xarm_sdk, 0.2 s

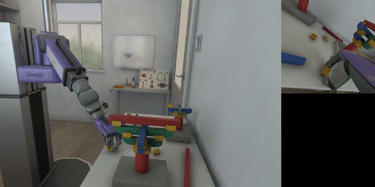R 456 -386 771, 0 0 -100, 86 -52 0, 26, tips 15 26 122, 24 67 123, 7 68 123, -8 31 78, -18 32 70. Base. Camera 539 -983 1149, 5 97 -23, 100 -5 4
arm.set_servo_cartesian([456.1, -385.6, 771.2, -179.9, -0.1, 59.0])
arm.set_gripper_position(241)
arm.move_thumb(14.7, 26.2, 121.8)
arm.move_index(24.0, 67.2, 122.9)
arm.move_middle(6.7, 68.2, 122.9)
arm.move_ring(-8.2, 31.2, 77.9)
arm.move_little(-18.1, 32.2, 70.1)
base.move(0.0, 0.0, 0.0)

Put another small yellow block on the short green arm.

arm.set_servo_cartesian([456.3, -385.7, 769.6, -179.9, 0.0, 59.0])
arm.set_gripper_position(95)
arm.move_thumb(14.7, 28.2, 121.7)
arm.move_index(24.0, 64.8, 122.9)
arm.move_middle(6.7, 65.1, 122.9)
arm.move_ring(-8.2, 31.1, 77.5)
arm.move_little(-17.7, 32.2, 70.2)
base.move(0.0, 0.2, 0.0)
